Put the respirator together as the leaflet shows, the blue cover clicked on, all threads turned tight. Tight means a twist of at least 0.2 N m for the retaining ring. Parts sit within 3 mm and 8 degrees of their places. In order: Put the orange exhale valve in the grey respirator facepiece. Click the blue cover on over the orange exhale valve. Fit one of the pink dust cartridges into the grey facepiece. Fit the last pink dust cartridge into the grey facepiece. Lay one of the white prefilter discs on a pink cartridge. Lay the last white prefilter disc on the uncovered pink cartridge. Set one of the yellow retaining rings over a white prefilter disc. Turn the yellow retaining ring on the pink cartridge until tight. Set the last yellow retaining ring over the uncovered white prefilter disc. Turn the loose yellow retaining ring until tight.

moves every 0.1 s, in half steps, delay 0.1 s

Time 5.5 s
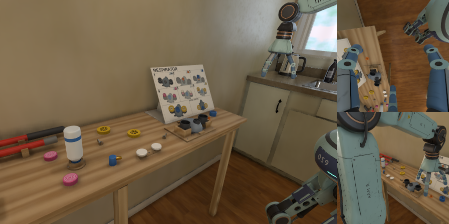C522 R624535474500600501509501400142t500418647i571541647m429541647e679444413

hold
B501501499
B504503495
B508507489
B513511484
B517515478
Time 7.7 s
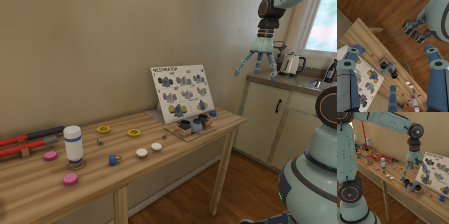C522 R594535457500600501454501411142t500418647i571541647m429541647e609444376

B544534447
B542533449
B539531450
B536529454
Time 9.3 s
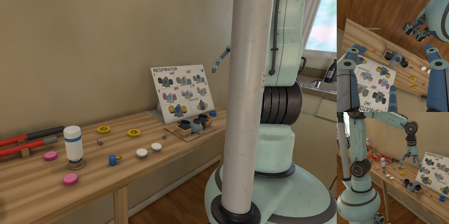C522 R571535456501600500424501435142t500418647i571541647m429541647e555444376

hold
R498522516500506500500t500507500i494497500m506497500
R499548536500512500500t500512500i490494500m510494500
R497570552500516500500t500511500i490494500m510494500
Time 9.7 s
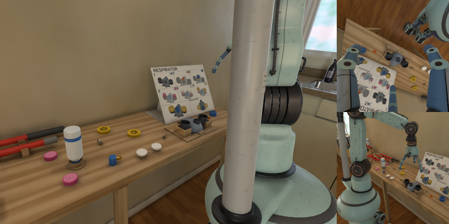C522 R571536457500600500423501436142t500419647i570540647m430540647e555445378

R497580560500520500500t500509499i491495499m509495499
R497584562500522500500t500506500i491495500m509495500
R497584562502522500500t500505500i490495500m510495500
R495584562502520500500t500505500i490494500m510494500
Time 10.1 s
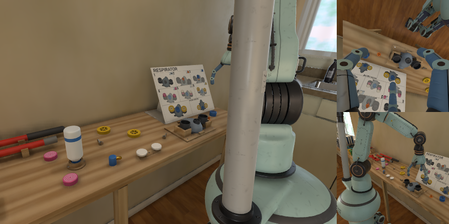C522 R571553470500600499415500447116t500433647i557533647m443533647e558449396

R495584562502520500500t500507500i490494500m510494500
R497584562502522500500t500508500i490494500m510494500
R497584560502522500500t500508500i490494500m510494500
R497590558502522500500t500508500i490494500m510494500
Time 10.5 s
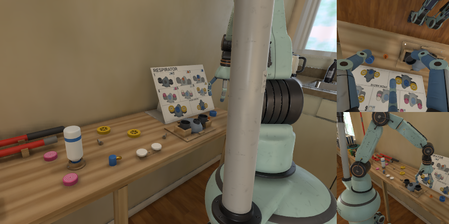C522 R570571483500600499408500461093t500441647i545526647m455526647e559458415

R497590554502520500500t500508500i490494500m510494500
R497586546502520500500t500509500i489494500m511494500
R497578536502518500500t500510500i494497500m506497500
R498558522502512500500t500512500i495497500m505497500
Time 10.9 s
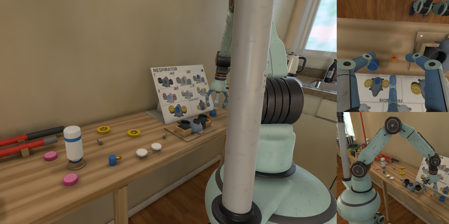C522 R569590495500600499403500476069t500451647i534519647m466519647e560470431

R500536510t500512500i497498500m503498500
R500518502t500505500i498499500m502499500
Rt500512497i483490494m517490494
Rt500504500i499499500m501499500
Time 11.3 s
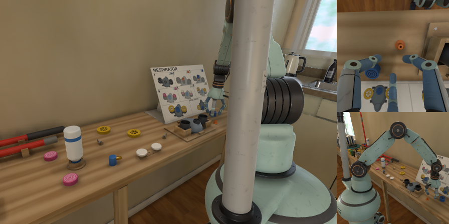C522 R569600498500600500402500481052t500463647i529517647m471517647e560477437

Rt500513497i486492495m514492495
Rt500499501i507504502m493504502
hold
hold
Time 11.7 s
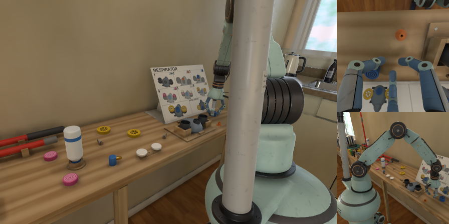C522 R569600498500600500402500481031t500473645i519511644m481511644e560477437

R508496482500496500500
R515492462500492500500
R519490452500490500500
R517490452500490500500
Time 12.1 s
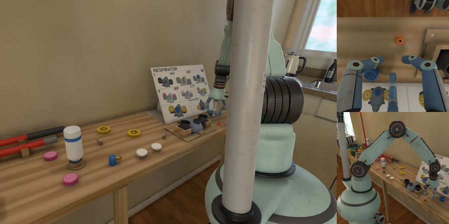C522 R570599494500600500402500478047t500468646i527516646m473516646e561474434

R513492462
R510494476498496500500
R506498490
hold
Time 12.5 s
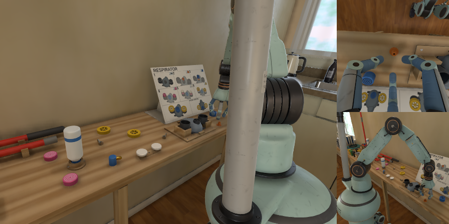C522 R573597486500600500404500473047t500468646i527516646m473516646e562469430

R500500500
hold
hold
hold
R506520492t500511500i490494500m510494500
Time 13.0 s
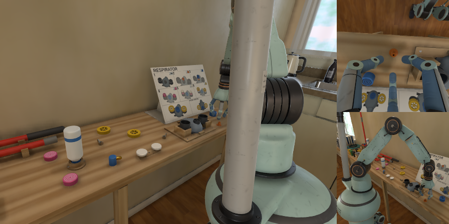C522 R574597485500600500404500473047t500468646i527516646m473516646e562469430

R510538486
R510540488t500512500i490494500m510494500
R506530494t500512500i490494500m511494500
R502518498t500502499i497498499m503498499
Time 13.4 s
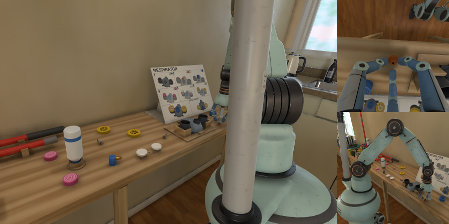C522 R575604483500600500404500473024t500480646i518510647m482510647e563472432

R500508500t500505498i493496497m507496497
Rt500501500i499499500m501499500
Rt500505499i495497498m505497498
Rt500505499i495497498m505497498
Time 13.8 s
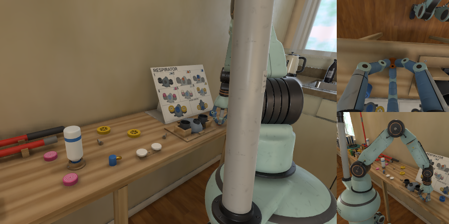C522 R575606483500600500404500473012t500485646i512507645m488507645e563473434

Rt500499500i501501500m499501500
Rt500501499i498499499m502499499
Rt500503498i496498498m504498498
Rt500504499m505497498
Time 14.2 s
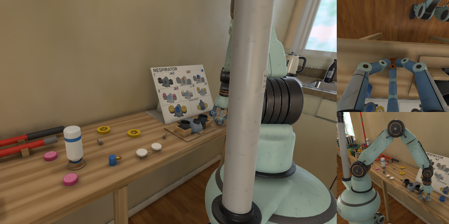C522 R575606483500600500404500473011t500486645i512507645m489506645e563473434

hold
hold
hold
R494472496
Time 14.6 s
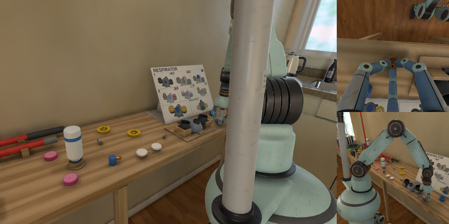C522 R575606483500600500404500473009t500487646i511506645m490506645e563473434

R488444490
R472426476
R453424465
R437434451
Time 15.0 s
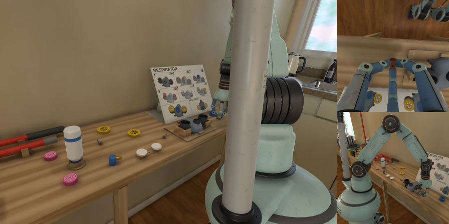C522 R571594480500600500404500473009t500487646i511506645m490506645e561467427

R427452443
R423466439
R421476437
R425484439
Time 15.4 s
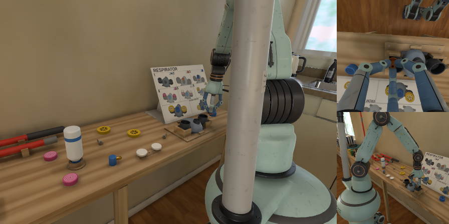C522 R555584467501600500404501473009t500487646i511506645m490506645e554456412

R433488445
R449492461
R468496474
R486498488
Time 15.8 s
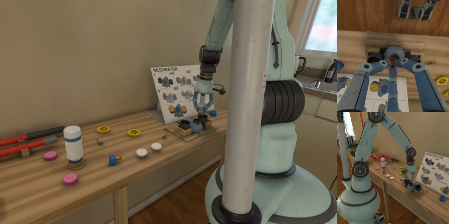C522 R542581457500600500404501473009t500487646i511506645m490506645e550452402

hold
hold
hold
hold
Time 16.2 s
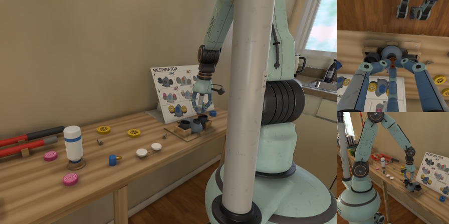C522 R541581456500600500404500473009t500487646i511506645m490506645e549452401

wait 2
R494520510
R490538518
R490540514
R494530506
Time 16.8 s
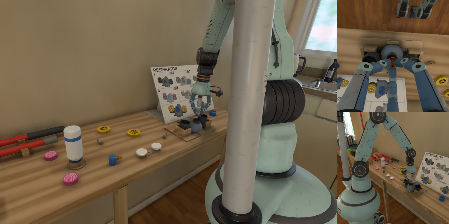C522 R540585458500600500404500473009t500487646i511506645m490506645e548454406

R498520502
R500516502
hold
Rt500503498i497497499
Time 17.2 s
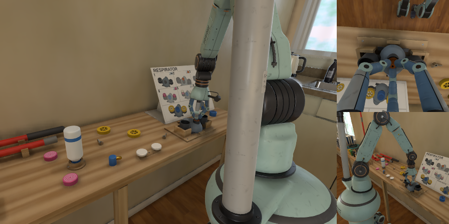C522 R539590459500600500404500473009t500487646i511506645m490506645e547457410

hold
hold
Rt500502499i498499499m502499499
R500498500t500500501i500500499m499500500
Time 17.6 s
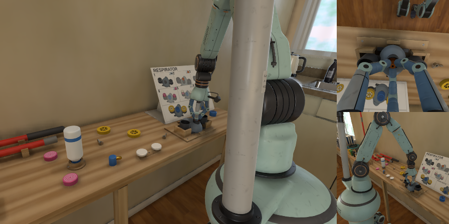C522 R539591459500600500404500473009t500487645i511506645m490506645e547457411

Rt500498500i502502499m498501500
R500496500t500496500i504502500m496502500
R500496500t500489500i510506501m490506501
Rt500489500m490506501
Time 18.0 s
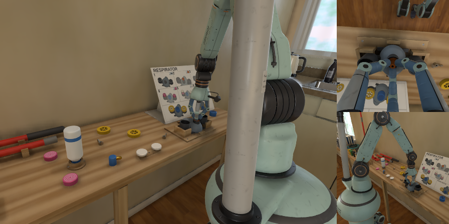C522 R539590459500600500404500473013t500485646i513507645m488507645e547457410

R500498500t500491501i508505501m491505501
hold
hold
hold
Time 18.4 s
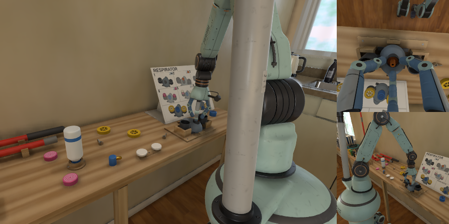C522 R539590459500600500404500473035t500474646i522513646m478513646e547456410

R508480512500502500500t500494500i505503500m494503500
R518462528500506500500t500482500i516509500m484509500
R533464552500528500500t500480500i518511500m482511500
R545478573500550500500
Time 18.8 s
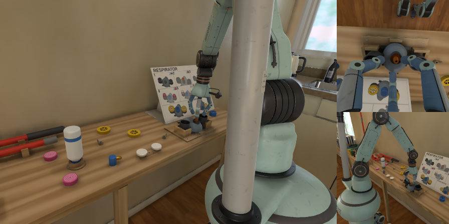C522 R541586462500600500403500475048t500467647i527516646m472516646e548455408

R553492587500562498500
R553502587500562498500
R553510585500562500500t500499500
R553512585502562500500
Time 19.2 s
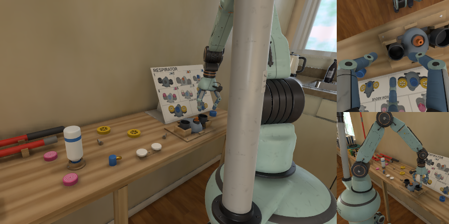C522 R552583479500600499401500516079t500453647i541524646m459524646e552460417

R553514585502562498500
R553516585500562498500
R553522585500562500500
R551526581502560500500
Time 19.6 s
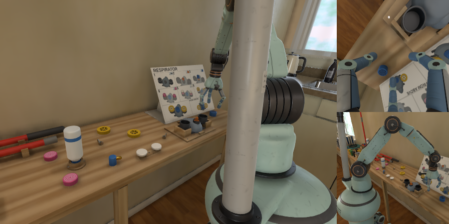C522 R563586497500600499419501559080t500452647i541524646m459524646e558470430

R545534571502556498500
R537540559502550498500
R523536536502532500500
R510528518502514500500
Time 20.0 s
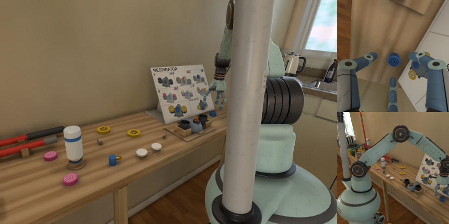C522 R573593513500600499451501587080t500452647i541524646m459524646e564483442

R502514506
R500506500
hold
hold
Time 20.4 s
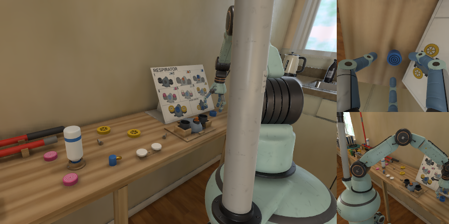C522 R575597515500600500456501590080t500452647i541524646m459524646e565486444

hold
R496518502t500512500i490494500m510494500
R494536502
R494538502t500512500i490494500m510494500
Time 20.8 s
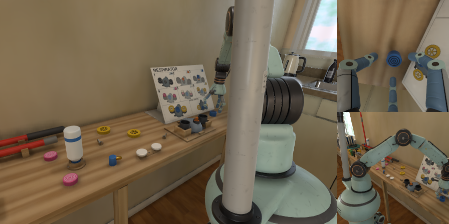C522 R574599515500600500456500590071t500458647i538522646m462522646e565487444

R496530502t500513500i490494500m510494500
R498518500t500512500i490494500m510494500
R500510500t500506500i491494500m509494500
Rt500504500i496498500m504498500
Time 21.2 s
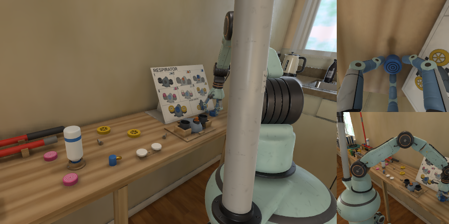C522 R574605515500600500456500590042t500473647i526515646m474515646e564491447

Ri499500500m501500500
Rt500515494i484491493m516491493
Rt500526487i470483482m530483482
Rt500529484i466480477m534480477
Rt500525487i469482480m531482480
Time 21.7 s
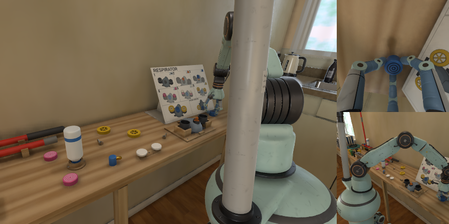C522 R574605516500600500456500590036t500476646i523514646m477513646e564491447

R500496498t500523489i471483482m530483482
R498472496500502500500
R494446488500504500500
R482430468500514500500
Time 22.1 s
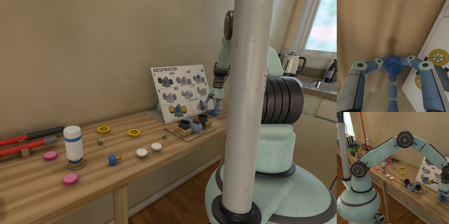C522 R573602515500600500457500590035t500477646i523513646m477513646e564489446

R469426448500524500500
R459440433500530500500
R453456421498532500500
R447470413498532500500
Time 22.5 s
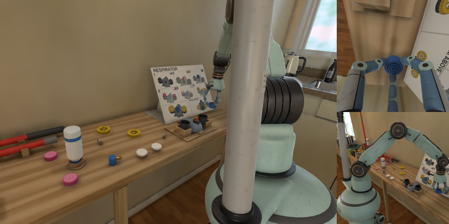C522 R568588505500600501471499596035t500477646i523513646m477513646e560475435

R447480411498532500500t500522489i472483483m530484482
R447486411498530500500
R447490411498530500500
R447492409498530500500
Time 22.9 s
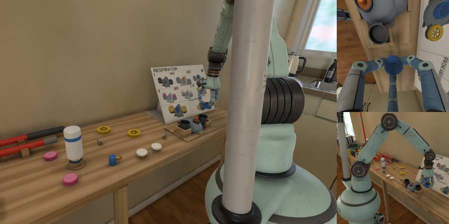C522 R556583486500600500494500600035t500477646i523513646m477513646e554463422

R449492411498530500500i471484482
R451492415498530500500
R457492427498526502500
R467494446500516502500
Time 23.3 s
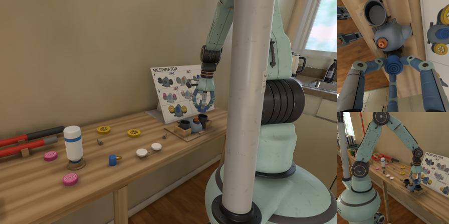C522 R545582467501600500517500599035t500477646i523513646m477513646e550455409

R479496466
R490498486498502500500
R496500496
hold
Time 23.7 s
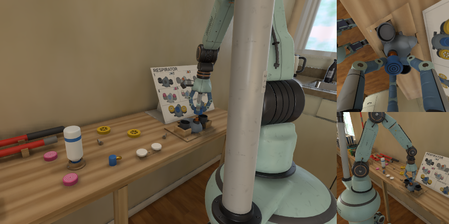C522 R540581459500600500524500597035t500477646i523513646m477513646e549453403

Ri470483482m531484481
hold
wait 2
R500520496
R498540494
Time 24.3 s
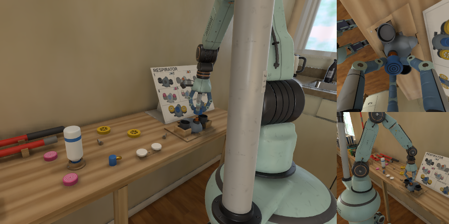C522 R540581459500600500524500597035t500477646i523513646m477513646e549453403

R498542494
R498530498
R500522500
R500518500
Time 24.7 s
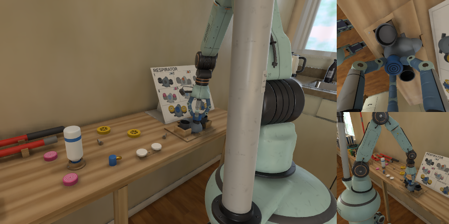C522 R539589458500600499524500597035t500477646i523513646m477513646e547456408

R500518500
R500518500
R500522500
R500526500t500525487i469482481m531482481
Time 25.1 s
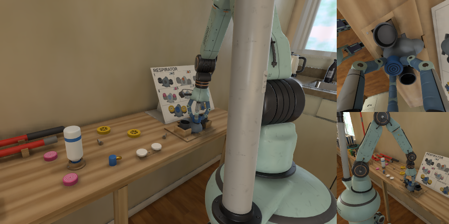C522 R539591458500600500524500597034t500477646i523513645m477513645e547457411

R500530500t500526486i468481479m532481479
R500528500t500528484i465481476m535480477
Rt500529484i464482476m535480476
Rt500530482i462481474m537479474
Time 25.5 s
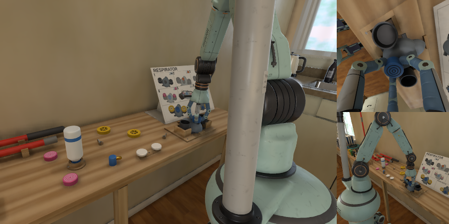C522 R539593458500600500524500597034t500477645i524511645m477513645e546458412

R500510500t500531481i461480472m538478472
R500500500
R500494500m539478471
R500490500
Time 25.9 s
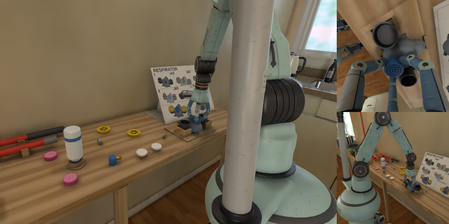C522 R539593458500600500524500597034t500478645i524511645m477513645e547457411

R500488500
R500492500t500531482m538478472
hold
Rt500530482i461480472m537478473
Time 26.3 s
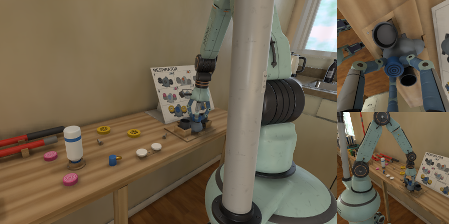C522 R539591458500600500524500597034t500478645i524511645m477513645e547457410

hold
Rt500529483i462481473m537479474
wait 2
R500506500
R500510500
